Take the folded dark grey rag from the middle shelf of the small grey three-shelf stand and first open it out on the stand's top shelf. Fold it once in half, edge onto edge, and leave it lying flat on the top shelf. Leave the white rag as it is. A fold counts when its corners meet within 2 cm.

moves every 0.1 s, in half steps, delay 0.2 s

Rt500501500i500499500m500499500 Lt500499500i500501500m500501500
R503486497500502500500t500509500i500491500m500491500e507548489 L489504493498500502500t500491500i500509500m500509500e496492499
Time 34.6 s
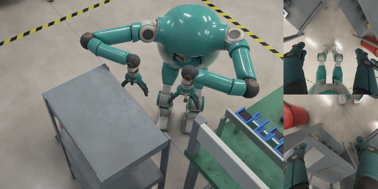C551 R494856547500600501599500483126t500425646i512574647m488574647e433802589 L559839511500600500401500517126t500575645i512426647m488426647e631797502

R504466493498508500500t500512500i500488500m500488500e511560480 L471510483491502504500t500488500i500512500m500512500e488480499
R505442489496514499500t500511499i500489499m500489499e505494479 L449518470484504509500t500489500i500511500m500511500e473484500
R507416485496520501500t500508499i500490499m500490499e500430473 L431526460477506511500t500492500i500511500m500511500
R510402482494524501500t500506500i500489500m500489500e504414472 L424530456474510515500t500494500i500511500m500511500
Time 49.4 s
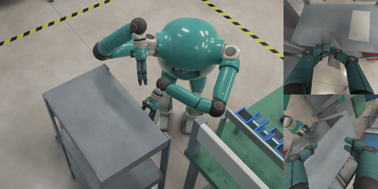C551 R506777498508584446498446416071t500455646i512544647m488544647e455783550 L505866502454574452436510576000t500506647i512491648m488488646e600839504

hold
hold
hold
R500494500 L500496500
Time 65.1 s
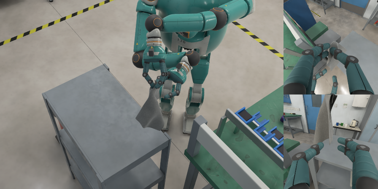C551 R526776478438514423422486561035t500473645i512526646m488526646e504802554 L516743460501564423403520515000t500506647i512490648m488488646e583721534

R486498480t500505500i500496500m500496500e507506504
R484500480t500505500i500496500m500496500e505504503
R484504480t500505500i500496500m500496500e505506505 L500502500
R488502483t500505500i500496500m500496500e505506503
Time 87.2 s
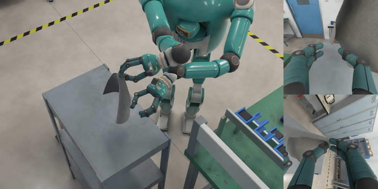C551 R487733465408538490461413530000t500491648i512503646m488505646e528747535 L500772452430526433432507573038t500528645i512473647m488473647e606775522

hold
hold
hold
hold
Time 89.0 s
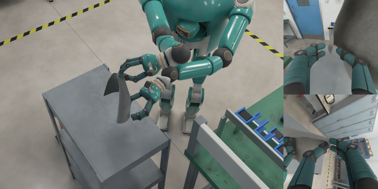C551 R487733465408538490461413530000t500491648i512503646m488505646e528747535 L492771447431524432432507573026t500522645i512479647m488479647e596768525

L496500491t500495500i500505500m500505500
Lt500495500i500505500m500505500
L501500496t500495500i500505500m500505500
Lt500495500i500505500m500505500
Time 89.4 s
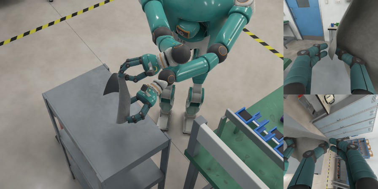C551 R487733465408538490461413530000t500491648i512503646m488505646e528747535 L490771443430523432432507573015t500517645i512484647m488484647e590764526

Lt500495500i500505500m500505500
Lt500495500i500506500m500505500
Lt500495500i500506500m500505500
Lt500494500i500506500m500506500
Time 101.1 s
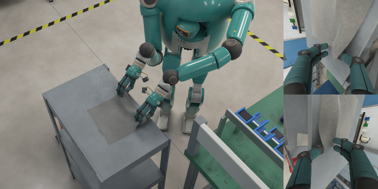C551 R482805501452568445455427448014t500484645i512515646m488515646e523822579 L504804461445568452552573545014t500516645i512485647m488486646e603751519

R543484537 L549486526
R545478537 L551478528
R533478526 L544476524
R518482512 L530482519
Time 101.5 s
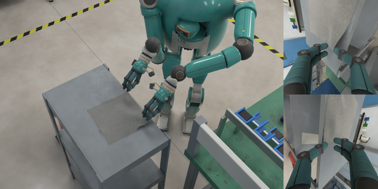C551 R490802508452568445455427448014t500484645i512515646m488515646e527823582 L514802466445568452551573545014t500516645i512485647m488485647e614747515

R507490504 L514490509
hold
L500500500
hold
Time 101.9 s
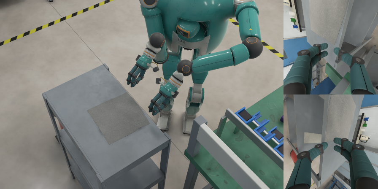C551 R494799511452568445455427448014t500484645i512515646m488515646e530822582 L519799470445568452551573545014t500516645i512485647m488485647e622744514

Rt500495500i500505500m500505500 Lt500504500i500496500m500496500
R497502497t500487500i500513500m500513500 L498504500t500513500i500487500m500487500
R495506497500498498500t500483500i500517500m500517500 L496508499t500520500i500479500m500480500
R495510497 L495512497t500525500i500475500m500475500
R493514496m500508500 L493514496502500498500i500481500m500481500
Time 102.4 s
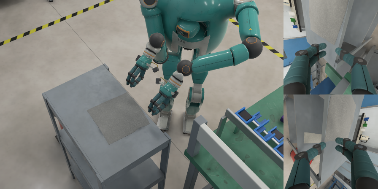C551 R494799511452568445455427448030t500475646i512523646m488523646e530822582 L519799470445568452552573545030t500524646i512477647m488477647e622744514

R493514494 L492516498t500511500
R493514494 L492516498
R493514494500500498500 L492516498
R491514494 L492514498
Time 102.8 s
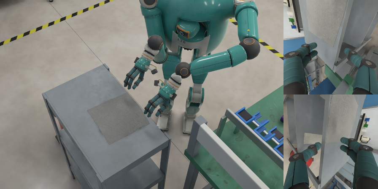C551 R492802510453569445455427448050t500466645i512533646m488533646e530823583 L517802469446569453552572546073t500546646i512456647m488456647e620746514

R493514494502500498500 L492514498500500498500
R493514494 L492516498
R493512494 L493516496
R493514496 L493514496
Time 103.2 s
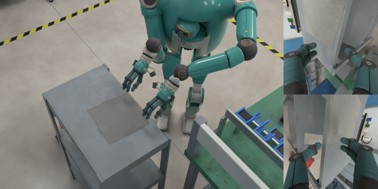C551 R491805509454570446454429447050t500466645i512533646m488533646e529824584 L516805469446570453553572546074t500547646i512455647m488455647e618748515

R493514494 L492514498502500498500
R495516495500500498500 L494516499
R495516497 L494518499
R497516497 L496518499
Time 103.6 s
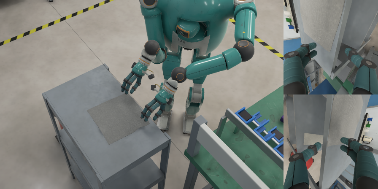C551 R489808507454570446454429447050t500466645i512533646m488533646e528824585 L514809468447571454553571547074t500547646i512455647m488455647e615750515

R496516499 L497516497
R498516500 L498516498
R498514498 L498514500
R498512498 L498512500
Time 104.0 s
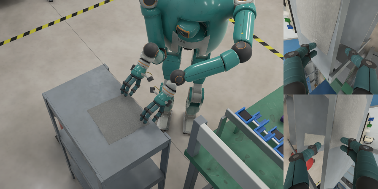C551 R488812507454571446454429447050t500466645i512533646m488533646e528825587 L513813468447571454553571547074t500547646i512455647m488455647e613752516

R498510500 L498510500
R500506500 L500508500
hold
hold
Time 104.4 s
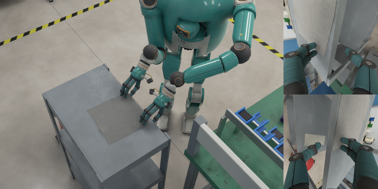C551 R488814507454571446454429447050t500466645i512533646m488533646e528826589 L513815468447571454553571547074t500547646i512455647m488455647e613754516

hold
R500502500
R500504500 L500502500
R500504500 L500504500
R500504500 L500506500
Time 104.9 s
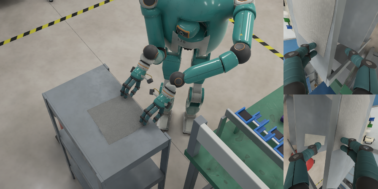C551 R488815507454571446454429447050t500466645i512533646m488533646e528826589 L513815468447571454553571547074t500547646i512455647m488455647e613754516

R500506500 L500506500
L500506500
Rm500499500
L498506500
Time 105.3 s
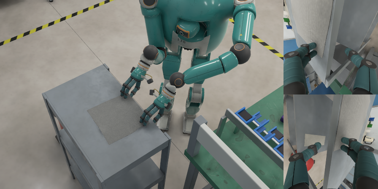C551 R488815507454570446454429447052t500466645i512535646m488534646e528826590 L513816468447571454553571547074t500547646i512455647m488455647e613755516

hold
Ri500497501 L500504498
Rm500498500
hold
Ri500496500 Li500502500
R498504500502500500500t500505500i500494499m500495500 Lt500495500i500505500m500505500
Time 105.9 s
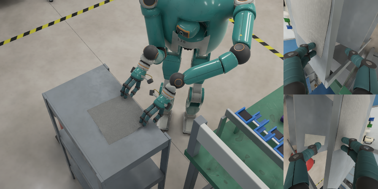C551 R488815507454570446454429447052t500466645i512535647m488535647e529826590 L513817468446570454553571546076t500547646i512453647m488453647e612755516

R500502500 L504502501500500500500
R502502500502500502500t500505500m500495500 L506502501
R503500503500500502500t500505500i500499500m500495500 L506502501498500500500t500496500i500505500m500505500
R505500503498500502500t500505500m500495500 L503500503t500496500i500505500m500505500
R506498501498500502500t500505500i500501500m500494500 L503498503500500502500t500496500i500505500m500505500
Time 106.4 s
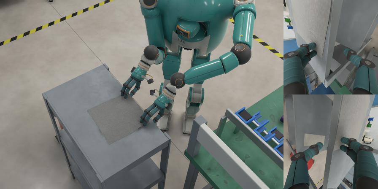C551 R488815507453569446455428447045t500471646i512534647m488532647e529826590 L513817468446570453552572546070t500542646i512455647m488455647e613755516

R504498501498500502500t500505500 L506498501500500502500t500495500i500505500m500505500
R504498501498500502500t500505500m500494500 L506498501t500495500i500505500m500505500
R504496501498500502500t500505500m500494500 L504496501498500502500t500495500i500505500m500505500
R504496501497500503500t500505500m500494499 L503496503t500495500i500505500m500505500
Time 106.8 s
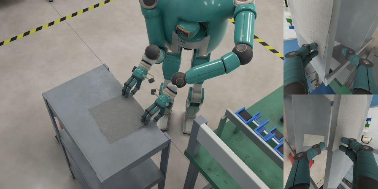C551 R489814507452568444456426449037t500477646i512534647m488529647e529827592 L514816468445569453552573545061t500537646i512458647m488459647e615755515

R504496501t500505500m500493499 L503498503t500495500i500505500m500505500
R504496501498500502500t500505500m500494500 L504496501500500502500t500494500i500505500m500505500
R504496501498500502500t500505500m500495500 L504496501t500494500i500505500m500505500
R505498503497500503500t500505500m500495500 L503496503498500502500t500494500i500505500m500505500
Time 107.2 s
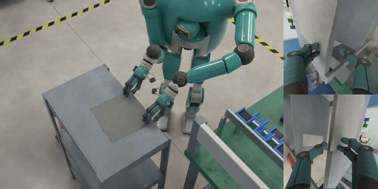C551 R490813508451566443457425450028t500483645i512534647m488523647e530827593 L515815469444568452551574544050t500531646i512463647m488464647e617755515

R505496503t500505500m500494500 L503496503498500502500t500494500i500505500m500505500
R504496501498500502500t500505500m500494500 L504496501t500494500i500505500m500505500
R504496501498500502500t500505500m500494499 L504496501500500502500t500494500i500505500m500505500
R504498501497500503500t500505500m500493499 L503496503497500503500t500494500i500505500m500505500
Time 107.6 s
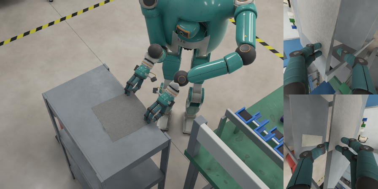C551 R491812508450564442458423452020t500489646i512534647m488518647e530827594 L516814469443566451550575543037t500523646i512469647m488469647e618755515

R504498501t500505500 L503496503t500494500i500505500m500505500
Rt500505500m500495500 L504496501t500494500i500505500m500505500
R502500500t500504500m500494500 L504496501500500502500t500494500i500505500m500505500
R500504500m500494500 L503496503498500502500t500494500i500505500m500505500
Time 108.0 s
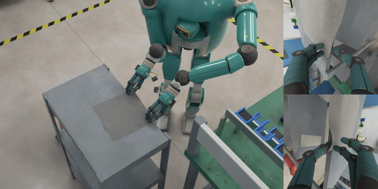C551 R492811508448562441460422453012t500495646i512534647m488513647e531828595 L517813470442565450549576543025t500516646i512474647m488474647e620755515

R500504500m500493499 L505496503498500502500t500494500i500505500m500505500
R500504500500500500500t500506497i500495499m500493497 L503496503t500494500i500506500m500505500
Rt500508496i500494499m500492496 L504498501500500502500t500494500i500506500m500505500
Rt500507497 L504496501498500502500t500494500i500506500m500505500
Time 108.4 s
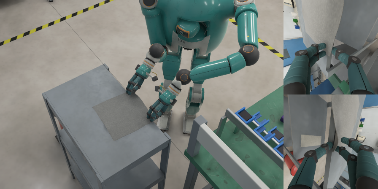C551 R492811508448562441460421453009t500497646i512534647m488512648e531828595 L518812470442563449548577542010t500508646i512481647m488481647e622756514

L504498501498500502500i500506500m500506500
Rt500505498i500498500m500490497 L504500501i500507499m500506499
Rt500506497i500498500m500489496 L502502500500500502500i500508499m500507499
Rt500507497i500497500m500488496 L502504500i500504499m500507499
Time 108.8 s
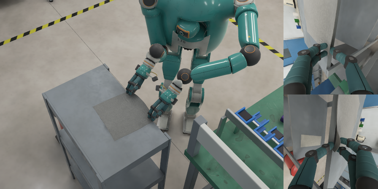C551 R492812508448562441460421453003t500501645i512529646m488513648e531828596 L518811471441562449547579540003t500504647i512484648m488485648e623756514

Rt500507496m500487495 Lm500507499
Rt500507495i500497499m500486495 Lt500491495i500509496m500507497
Rt500506497i500498500m500487496 Lt500481489i500518493m500515493
Rt500502499i500502500m500490497 Lt500472482i500526489m500522489
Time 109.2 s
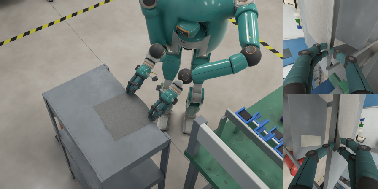C551 R492812508448562441460421453001t500502644i512527646m488513648e531828596 L519811471440561448546579540002t500505647i512484648m488487648e624756514

L500506500t500472481i500527488m500524488
hold
Rt500504498i500499500m500489496
Rt500503499i500500501m500490497
R500502500e487504501
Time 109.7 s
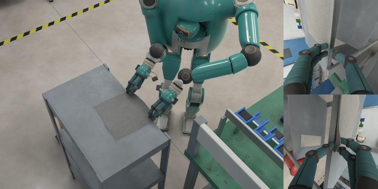C551 R492812508448562441460421453002t500502644i512528646m488513648e531828596 L519811471440561448546579540000t500501645i512486647m488486647e624756514

Re477504501
R500502500t500503498i500499499m500489496e477504501
R502500500t500504498i500498499e485502501
Rt500505497i500498499m500488495e494502501
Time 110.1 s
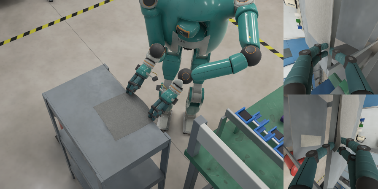C551 R492811508448562441460421453002t500502644i512528647m488513648e528828596 L519811471440561448546579540000t500501645i512486647m488486647e624756514

R502500500t500506497i500498500
Rt500507496i500497499m500487495
Rm500486495
Rt500508495i500497499
Rt500509495i500496499m500485494
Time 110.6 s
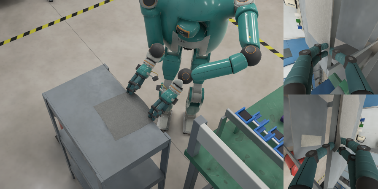C551 R493811509448562441460421453001t500502644i512526646m488513648e526828596 L519811471440561448546580540000t500501645i512486647m488486647e624756514

R498486500t500510494 L500494500t500477485i500523490m500522490
R496462499t500511494i500495499m500484493 L500468500t500479487i500521491m500520491
R497442497498500500500m500483493 L500446498t500481488i500518492m500519492
R496436499t500512493i500495499 L498438500t500482490i500517493m500517493
R498452500 L500452500t500483490
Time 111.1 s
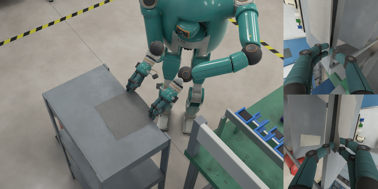C551 R492806508449562440460421453000t500502644i512525645m488512648e526827592 L519806471440561448546579540000t500501645i512487647m488486647e625754514

L500478500i500516493m500516493
R500498500 Lt500484491m500516494
Li500515494
Lm500515494
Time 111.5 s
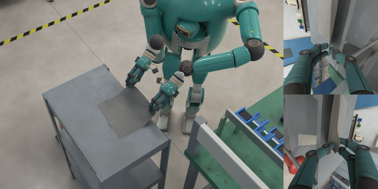C551 R492798508449562440460421453000t500502644i512524645m488512648e527824584 L519798471440561448546579540000t500501645i512487647m488486647e625747514

L500500500
R500492500 L500492500t500485492
R502476502 L502476500
R503456503 L504454501
R505440505500502500500 L505434503
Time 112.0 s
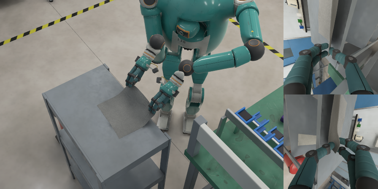C551 R492797508449562440460421453000t500502644i512524645m488512648e527824584 L519798471440561448546579540000t500501645i512487648m488486648e625747514

R505428505e522460439 L507422504
R505426505e527454436 L507420504
R507426506e525448438 L507420504
R505426505e538442443 L507420504
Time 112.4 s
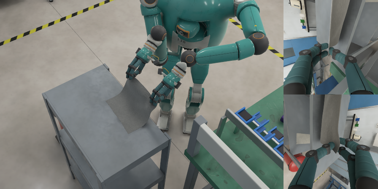C551 R493783509449561440459421454000t500502644i512524645m488512648e529817573 L520782472440561448546579540000t500501645i512487648m488486648e627738514

R509432506e549442456 L507428506
R512448509e547452472 L513446507
R496468499e525468479 L497466497500500498500
R464492477502502500500 L467492476
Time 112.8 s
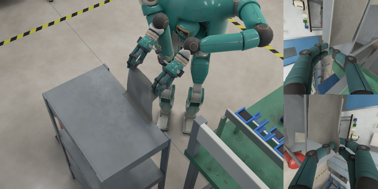C551 R495768510449562440459421454000t500502644i512524645m488512648e537805561 L521766473440561448546579540000t500501645i512487648m488486648e629728516

R439500461502502498500 L441502460503500497500
R432492456502500498500 L433494454503500497500
R438496459502500498500 L440496457502498498500
R445516463 L449516464
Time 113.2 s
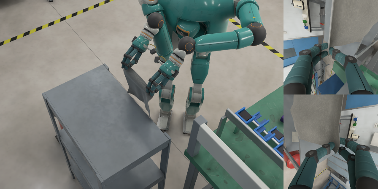C551 R487765505449563441459422452000t500502644i512525645m488512648e537799556 L513763467442563449548577541000t500501645i512487648m488486648e622727517

R452540466 L456542467500500498500
R461562473 L463562473
R466570478498500500500 L470570477
R470572481 L472572479498500502500
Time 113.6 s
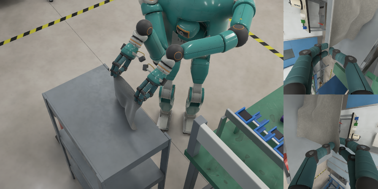C551 R476770497449564442458423451000t500502644i512524645m488512648e530799553 L502768459443565450549576543000t500501645i512487648m488486648e605732519

R470572481498500502500e480544541 L472572479497500503500
R472574479497500503500e480546543 L472574479497498503500
R484568488495500503500 L486568489497498503500
R505560503e508538547 L509562504497500503500
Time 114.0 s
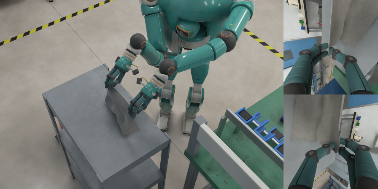C551 R469786493449563442459422452000t500502644i512525645m488512648e527807560 L496784455442564449548577542000t500501645i512487648m488486648e595742522

R522542513e510532545 L525544514
R525528518e506526538 L530530519
R517516514e500518525 L523516516
R508508508e497510512 L512508509
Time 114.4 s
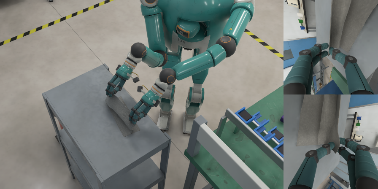C551 R470796493448561441459421454000t500502644i512524645m488512648e528815570 L497795455441562448547579540000t500501645i512487648m488486648e596749521

Re497504503
hold
hold
R503482503500500502500 L504482501
R509460506 L509460504
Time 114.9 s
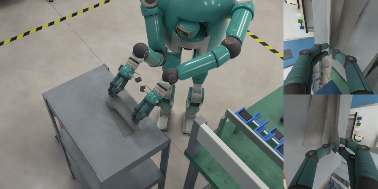C551 R473798495448562441459421454000t500502644i512524645m488512648e528818573 L500798458441562448547579541000t500501645i512487648m488486648e601749519

R516436512 L515436507498500502500
R521422515 L518424510
R525416518498500502500 L522418513500500502500
R526418520 L525418516500500502500
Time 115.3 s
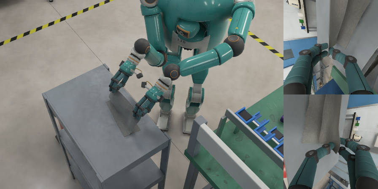C551 R475790496448561440460421454000t500502644i512525645m488512648e528815569 L502790459440561448546579540000t500501645i512487648m488486648e605744518

R532422524 L532420522
R535424526500500502500 L536424523498500502500
R533436524498502502500e517460469 L534436522
R528448521e536460477 L529450519
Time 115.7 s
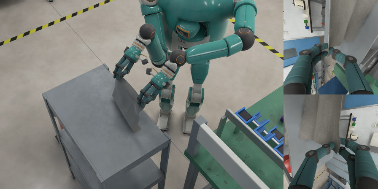C551 R481772500448560439461420455000t500502644i512525645m488512648e529806559 L507772463440560447545580539000t500501645i512487648m488486648e613733517

R521462515e533468483 L521462515
R514474511500500502500e515480487 L516474510500500502500
R507486506e504492493 L509488504
hold
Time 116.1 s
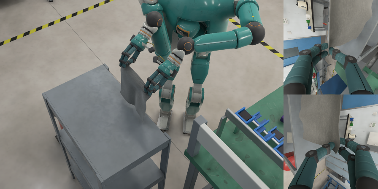C551 R487761505447559439461419456000t500502644i512525645m488512648e534798554 L513760467439559447545581538000t500501645i512487648m488486648e621726517

hold
hold
hold
hold
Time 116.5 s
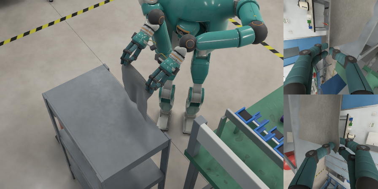C551 R488759505447558439462419456000t500502644i512525645m488512648e535796553 L515758468439558447544581538000t500501645i512487648m488486648e623725517

L500500500
R500500502
hold
hold
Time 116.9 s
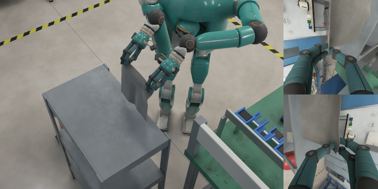C551 R488759505447558439462419456000t500502644i512525645m488512648e535797553 L514758468439558447544581538000t500501645i512487648m488486648e622725517

hold
hold
hold
hold
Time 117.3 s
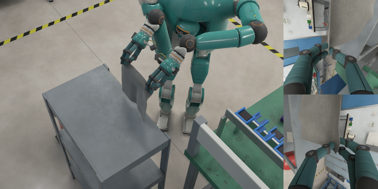C551 R488759506447558439462419456000t500502644i512525645m488512648e535797553 L514758468439558447544581538000t500501645i512487648m488486648e622725517

hold
hold
hold
hold
